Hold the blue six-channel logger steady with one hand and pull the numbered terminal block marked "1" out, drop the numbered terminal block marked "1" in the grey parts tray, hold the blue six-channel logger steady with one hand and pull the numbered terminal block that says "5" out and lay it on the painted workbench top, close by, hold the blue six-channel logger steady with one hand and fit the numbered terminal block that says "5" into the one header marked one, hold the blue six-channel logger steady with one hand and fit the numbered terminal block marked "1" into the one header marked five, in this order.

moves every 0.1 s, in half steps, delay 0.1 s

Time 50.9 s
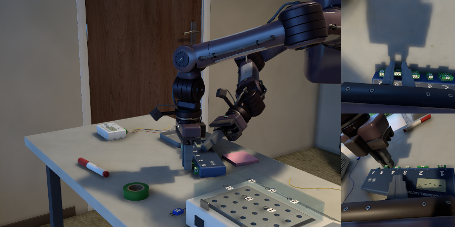C515 R523609549432546443452532582000e571565668 L510616530499600500482499598014e573520500

L512504501500500496500
L518506503500500494500
L522506504501500490500
L526508504
L528508504503500490500
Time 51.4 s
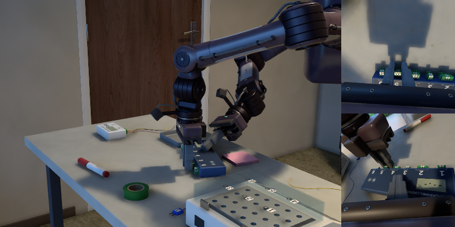C515 R523609549432546443452532582000e571565668 L511616530499600500482500598014e573520500

hold
L516506503
L510504501500500496500
L504502500500500498500
L496502498500500500500
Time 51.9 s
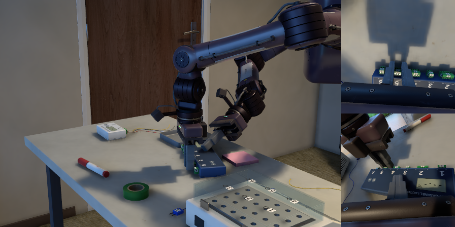C515 R523609549432546443452532582000e571565668 L512616531500600500481500598014e573520500

L494500498
R500542506
hold
hold
L496500498
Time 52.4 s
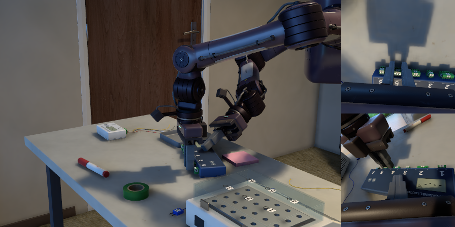C515 R523609549432546443452531582000e571565668 L512616531501600501481500598014e573520501

L498500498500500502514
L498500498500500502511
hold
hold
hold
hold
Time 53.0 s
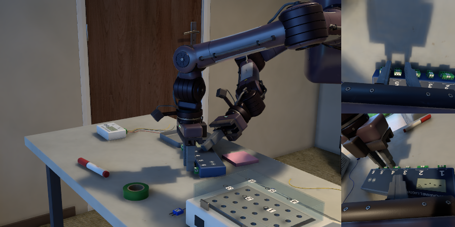C515 R523609549432546443452532582000e571565668 L512616530500600501481500598028e573520501

L500498500
L500488500
R500540506 L498474500
R500530504 L498458502500494500500
R500514504 L500452502500486500540e506482498
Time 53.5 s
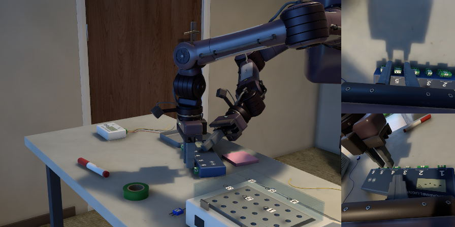C515 R523609549432546443452531582000e571565668 L512613530500600501481499598025e574519500

R502492502 L504462506500470500540
R506468504504500496540 L511476513500454500540
R528446522500500498540 L517486517500446500540
R555444546500500500540 L519490519498444500540
R569452562500500500540 L519492519498444500540
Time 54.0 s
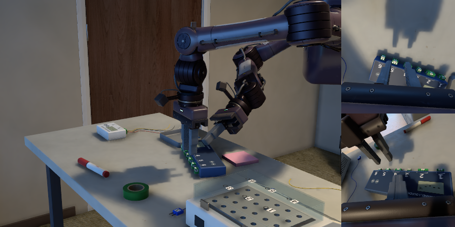C515 R525603550434550444453530583004e570565671 L513605532500600501451499587036e576517499

R575458564500500500540e509508563 L517496517500444500540
R574464560500500500540 L515498515500444500537
R566468555500500500540 L515496513500444500500
R549476542500500500540 L515494515500444500500
R530486526500500500534 L515496515500444500500
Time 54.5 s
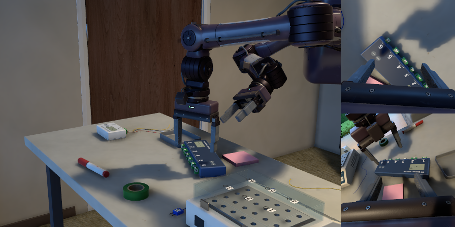C515 R544591566434550444452530583076e572565687 L517603537499600500413500550101e577518498

R515494511 L515496515500444500500e498496502
R506498504 L515496515500446500500e498494502
L513496517502450500500
L513496515500454500500
L511496511500466500500
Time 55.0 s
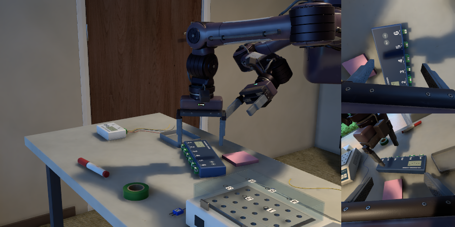C515 R547589570434550444452530583110e573565690 L520602540499600500400499500101e578518498

L508496507500478500500
hold
hold
hold
L502500502500500500500
hold
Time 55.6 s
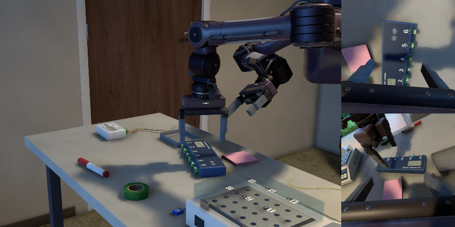C515 R547590570434550444453530583110e573565690 L521602542500600500402500482101e578518498

L504506502
L506516502
L506530502
L504540502500500500500
L504544502
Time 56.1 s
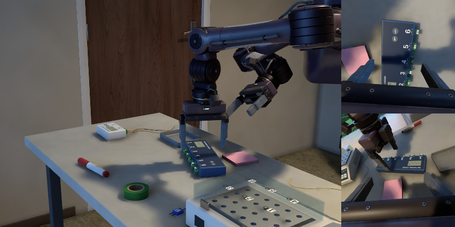C515 R547590570434550444453530583110e573565690 L522607542500600500402500482101e577519498

L502540502500500500460
L502532500500500500460
L502522500500500500460
hold
L502500502
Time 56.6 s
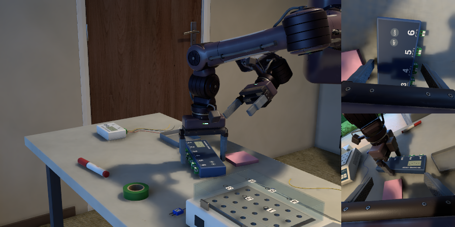C515 R547590570434550444453530583110e573565690 L522616542501600500402500482101e576522499

L502498502500500500460
L502498502500500500460
L502498502500500500460
L502498502500500500460
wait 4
L504496504
hold
L502496504
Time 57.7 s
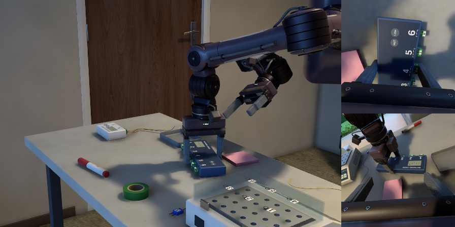C515 R547590570434550444453530583110e573565690 L522616542500600500402500482080e575522499

hold
hold
hold
hold
L504484502
L502468502
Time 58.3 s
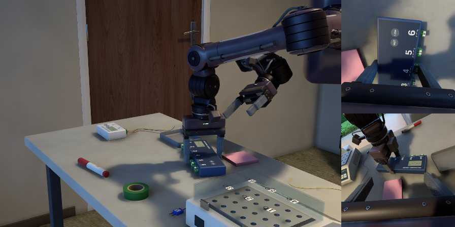C515 R547590570434550444453530583110e573565690 L522616542501600500402501482080e575522499

L500448502502504502500e506484498
L496438504502512500500
L479450510500536500500
L463472515500560500500
L454488519500570500500
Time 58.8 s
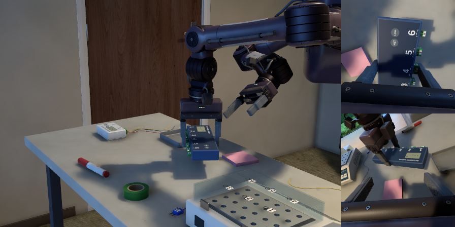C515 R548589570434550444452530583110e573564690 L519604544500600500400500502080e575518499

L454496519500572502500e459484533
L455496517500574502500e461480535
L455494517500574502500
L456494519500574500500
L456496519500574500500
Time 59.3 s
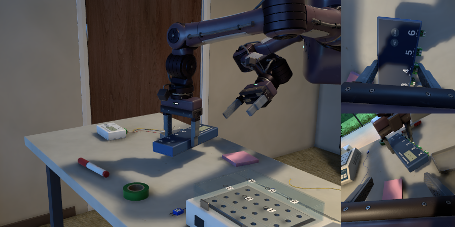C515 R547590570434550444453530583110e573565690 L505604548500600500425500566080e565514508

L455496517500574502500
L455496517500574502500
L454496519500572500500
L454496519500574500500e464488553
L456496519500574500500e468484556
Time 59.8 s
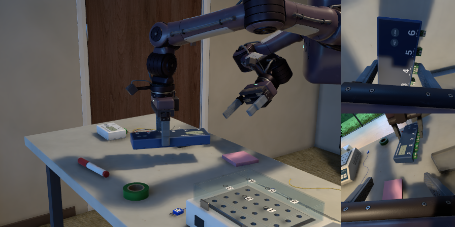C515 R547590570434550444453530583110e573565690 L492604553501600500486500599080e556512519

L457494517500574500500
L455494517500574500500
L455494517500574500500e471508558
L457496517500574500500e471516562
L456496519500574500500e473522564
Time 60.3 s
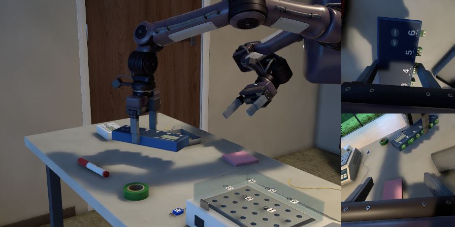C515 R547590570434550444453530583110e573565690 L479604558501600500555500584080e548510534

L456496519500572502500e472524576
L459500517500570502500e476532580
L467514513500556500500e478544577
L479532510500540500500e485554565
L492540505498522502500e491556543
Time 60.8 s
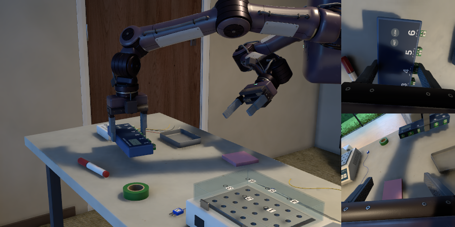C515 R547590570434550444453530583110e573564690 L467607562501600501593499537080e542517552

L502540500e496544526
L506530500
L508518501500500500518
L508506501
hold
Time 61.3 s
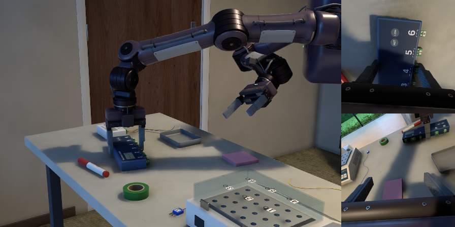C515 R547590570434550444453530583110e573564690 L466616562500600500595500531080e541526557

hold
hold
hold
hold
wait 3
L510498501
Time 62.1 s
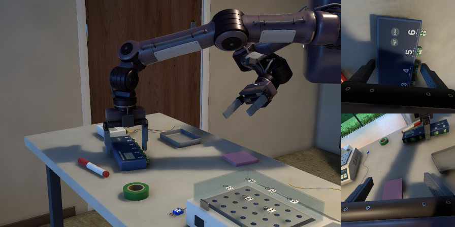C515 R547590570434550444453530583110e573564690 L466616562500600500595500531098e541526557

hold
hold
hold
L506484500500500500512
L506468500
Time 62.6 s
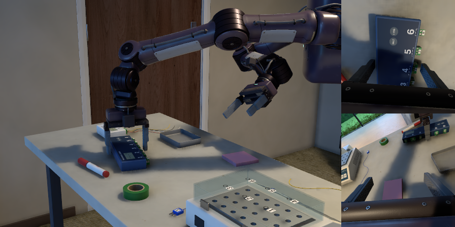C515 R547590570434550444453530583110e573564690 L467616562500600500595500531098e541526556

L506444500
L508424503
L508414503
L508418501
L506438500
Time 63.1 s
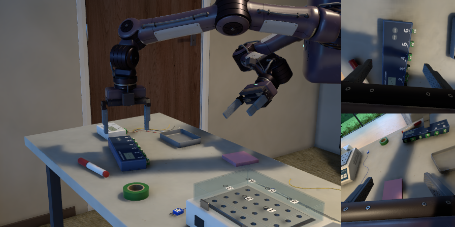C515 R547590570434550444452530583110e573564690 L467598562500600500595500531110e541515554

L506460500
L506482502
hold
hold
hold
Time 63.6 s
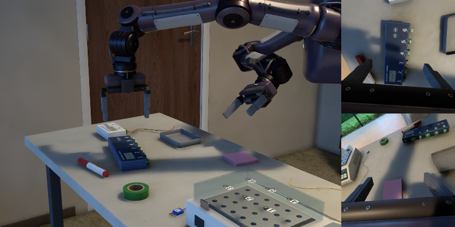C515 R547590570434550444453530583110e573564690 L467591562500600500595500531110e542511555

hold
hold
hold
hold
L506498500
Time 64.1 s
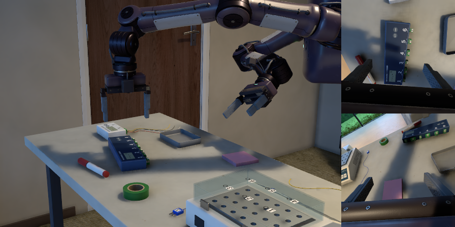C515 R547590570434550444453530583110e573564690 L467591562500600500595500531110e542511555

hold
hold
hold
hold
hold
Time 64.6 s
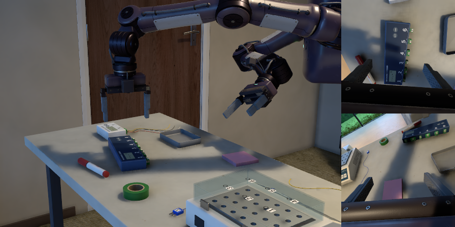C515 R547590570434550444453530583110e573564690 L467591562500600500595500531110e542511555

done
